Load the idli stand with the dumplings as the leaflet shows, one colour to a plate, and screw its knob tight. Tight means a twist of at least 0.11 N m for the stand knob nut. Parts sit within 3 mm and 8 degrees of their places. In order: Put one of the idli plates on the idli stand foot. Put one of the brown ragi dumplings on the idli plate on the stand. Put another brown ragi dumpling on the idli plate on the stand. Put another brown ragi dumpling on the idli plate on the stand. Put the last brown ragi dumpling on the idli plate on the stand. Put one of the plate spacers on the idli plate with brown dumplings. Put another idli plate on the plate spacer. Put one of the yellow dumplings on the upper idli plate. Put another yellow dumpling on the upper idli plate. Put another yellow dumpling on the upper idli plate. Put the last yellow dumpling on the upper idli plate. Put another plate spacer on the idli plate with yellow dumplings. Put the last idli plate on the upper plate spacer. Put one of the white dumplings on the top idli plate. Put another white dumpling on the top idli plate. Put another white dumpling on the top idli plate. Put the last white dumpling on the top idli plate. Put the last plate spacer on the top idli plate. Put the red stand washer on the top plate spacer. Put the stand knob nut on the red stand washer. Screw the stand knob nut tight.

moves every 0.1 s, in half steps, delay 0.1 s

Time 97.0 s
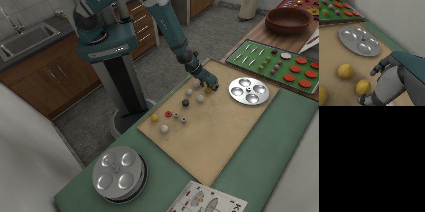C552 R542668401510598515582500443032t515514624i515579625m507543574e471540422

R499512502
R500504500
hold
hold
Rt500505500i500495500
hold
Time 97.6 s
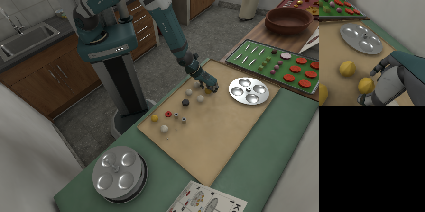C552 R542670401510598515583500444031t515515624i515578625m507543574e471541422

Rt500505500i500495500
Rt500504500i500496500
Rt500504500i500496500
Rt500504500i500496500
Rt500504500i500496500
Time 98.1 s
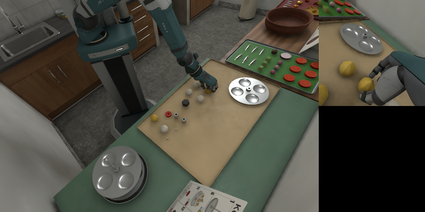C552 R542670401510598515583500444020t515522624i515571625m507543574e471541422

Rt500504500i500496500
Rt500502500i500498500
Rt501506499i501494499m500500498
Rt500510498i501491498m500500497
Rm500500497
Rt501511498i501489498m500500497
Rm500500497
R500496500m500500497
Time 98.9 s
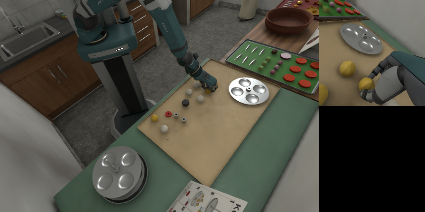C552 R542670401510598515583500444016t515525624i515568625m507543569e471541422

R500480500t501510498m500500497
R498462499
R494438491500502500500m500500497
R488424479500504500500
R475436453500510500500
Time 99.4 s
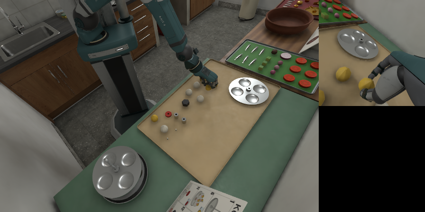C552 R541658399510598514582500443014t515526624i515567625m507543565e466532423

R459458427500516500500m500501498
R448476411500520500500t500511498i501490498
R439486407500522500500
R434490406500522500500
R430492408499522502500
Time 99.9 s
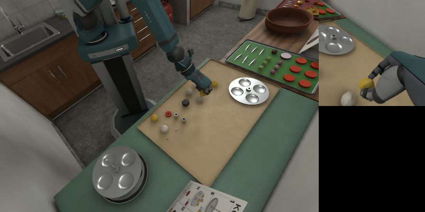C552 R527651378513598512571500429014t515527624i515567625m507544563e457526414

R426492411499522502500
R422492413500522500500
R420490416500522500500
R418490419500522500500
R411492425499522502500
